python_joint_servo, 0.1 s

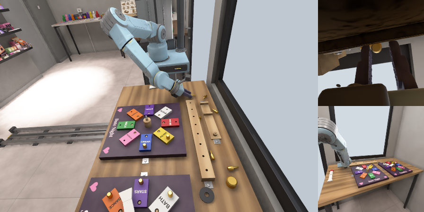R joints 31 66 42 115 38 24 32, 503 161 -5, -1 80 -60, -100 -1 0, 24. Torso joints 512. Base. Camera 1169 35 471, -78 -6 -62, 1 99 -10
arm.servo_j([0.536, 1.151, 0.738, 2.015, 0.671, 0.415, 0.567])
arm.gripper.move(0.024)
torso.move(0.512)
base.move(0.000, 0.000, 0.000)

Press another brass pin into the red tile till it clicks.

arm.servo_j([0.536, 1.152, 0.737, 2.015, 0.671, 0.414, 0.566])
